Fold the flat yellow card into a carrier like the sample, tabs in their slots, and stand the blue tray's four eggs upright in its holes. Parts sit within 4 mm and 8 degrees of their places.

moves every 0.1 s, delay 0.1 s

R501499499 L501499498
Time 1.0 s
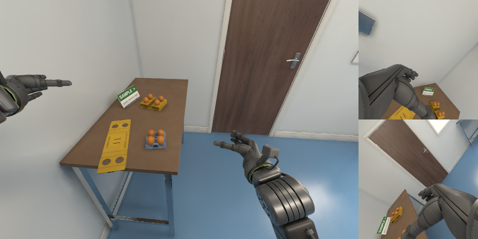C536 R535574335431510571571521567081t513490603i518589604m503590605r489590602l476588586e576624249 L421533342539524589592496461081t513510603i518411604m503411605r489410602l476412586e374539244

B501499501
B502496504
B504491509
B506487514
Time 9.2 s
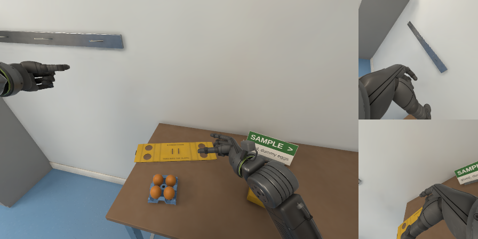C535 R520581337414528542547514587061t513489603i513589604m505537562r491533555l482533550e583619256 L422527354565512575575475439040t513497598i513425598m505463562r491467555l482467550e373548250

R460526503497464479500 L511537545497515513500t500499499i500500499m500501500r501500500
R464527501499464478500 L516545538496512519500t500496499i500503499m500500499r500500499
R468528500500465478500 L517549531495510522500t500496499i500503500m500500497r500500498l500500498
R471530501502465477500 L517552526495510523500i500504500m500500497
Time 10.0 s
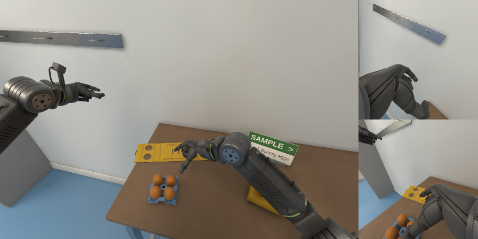C536 R499602337433571478476507597061t513489603i513589604m505537562r491533555l482533550e586602277 L430559376571548551561494421035t513493597i513428598m505464560r492467554l482467549e383571273

R495531517513469477500 L519558509492512528500r500499501
R501525524517471477500 L518558506492513529500
R507518530520472477500 L517559503491514529500e514507516
R512510535523474478500 L517559500491515530500
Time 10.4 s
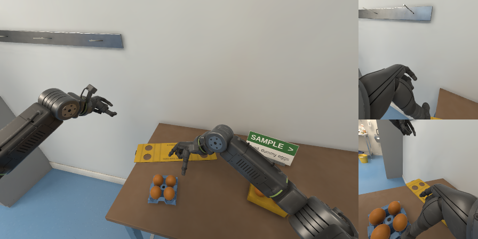C536 R498612343463589472445503583061t513489603i513589604m505537562r491533555l482533550e581596286 L435579379558573536550503413038t513495596i513426597m505463562r492466555l482467550e388574279

R517503539526476478500 L516558498490515530500
R520500543528478479500 L515557495490516530500
R522500545530480479500 L514557493490517530500
R524502545531482480500 L513557492490517529500
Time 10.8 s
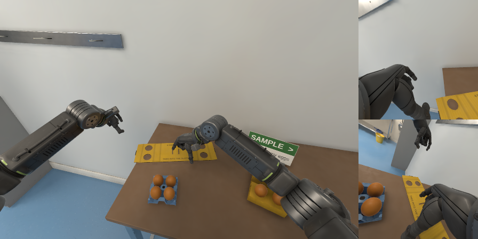C536 R504615357491599493424498565061t513489603i513589604m505537562r491533555l482533550e577588292 L440599378535592518532507405038t513495596i513426597m505463562r492466555l482467550e392577283

R525505545532483480500 L511558491491516528500
R524516541530485482500 L510558491492513523500
R520531534526487484500 L507558493494510518500
R515543524519491488500 L505553495496507512500e512514504
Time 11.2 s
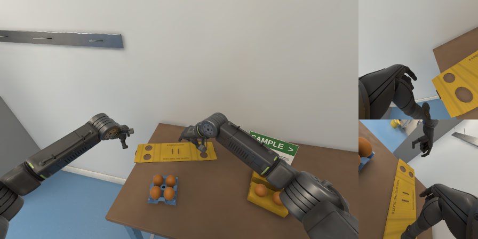C536 R511617371509597523414496550061t513489603i513589604m505537562r491533555l482533550e575584295 L442616375510599506515504401038t513495596i513426597m505463562r492466555l482467550e398581287

R509546514512494493500 L503546496
R504537506 L502534497499502503500
R502523500
hold
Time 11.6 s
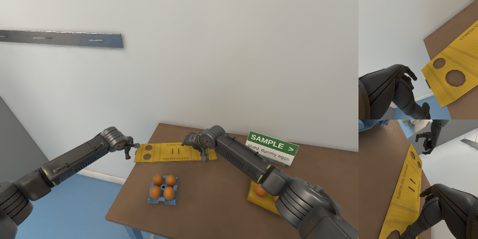C536 R515631379516590540409497542061t513489603i513589604m505537562r491533555l482533550e573588293 L443633374500600501508501400038t513495596i513426597m505463562r492466555l482467550e401585287

hold
L500500499
hold
hold
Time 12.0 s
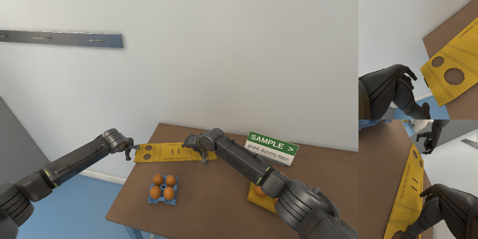C536 R515632379516590541409497542061t513489603i513589604m505537562r491533555l482533550e573589293 L442634374500600501508501400038t513495596i513426597m505463562r492466555l482467550e401586288

hold
L501498498
R501498498
L501498498
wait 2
R500502500500501500500 L503500501501500500500
